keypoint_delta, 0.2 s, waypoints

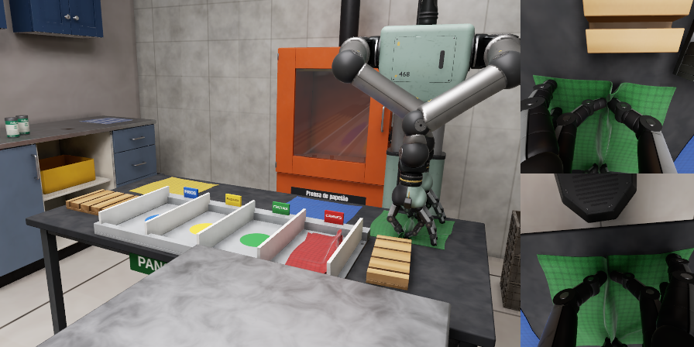R 503 451 1251, 0 100 0, 89 0 -45, 3, tips 0 -9 144, 23 88 140, 0 11 145, -23 87 141. L 420 451 1089, 0 100 1, -90 0 44, 0, tips 0 9 144, 23 -79 144, 0 -8 145, -23 -78 145. Base. Camera 460, 0 25 97, 100 -1 0

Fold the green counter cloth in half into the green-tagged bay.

R500501500489500505509500495t500494503i500509494m500506501r500509494 L500501500501501500501501500t500487494i500500500m500519490r500500500 B500500500
